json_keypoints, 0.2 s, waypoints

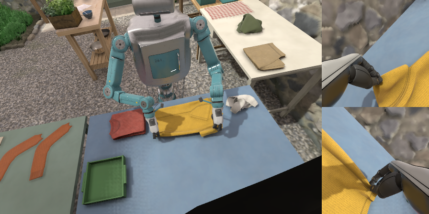R 497 -172 38, 6 -1 -100, 100 -7 6, 0, tips 13 44 122, 22 53 125, 2 53 125. L 575 173 79, 8 -1 -100, -98 16 -8, 0, tips 12 -45 123, 21 -43 123, 2 -53 126. Base. Camera 977 -149 938, -60 5 -80, 23 97 -12
{"right": {"points": [490.4, -171.1, 157.4, 487.3, -171.3, 37.0, 507.3, -172.7, 38.2], "thumb": [13.0, 43.5, 122.2], "index": [22.5, 53.2, 125.0], "middle": [1.6, 52.8, 124.8]}, "left": {"points": [565.4, 174.2, 198.5, 565.6, 174.8, 78.1, 585.2, 171.6, 79.8], "thumb": [11.7, -45.0, 123.3], "index": [21.0, -42.7, 122.8], "middle": [2.2, -52.6, 126.1]}, "base": [0.0, 0.0, 0.000]}

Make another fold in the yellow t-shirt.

{"right": {"points": [480.0, -170.0, 163.2, 480.7, -170.6, 42.8, 500.6, -172.0, 44.5], "thumb": [18.9, 70.5, 108.2], "index": [19.2, 32.8, 114.7], "middle": [4.4, 41.6, 118.9]}, "left": {"points": [544.9, 175.7, 212.4, 547.3, 175.8, 92.0, 567.1, 172.8, 94.0], "thumb": [19.9, -75.5, 106.1], "index": [17.7, -26.0, 112.7], "middle": [4.9, -38.8, 118.4]}}
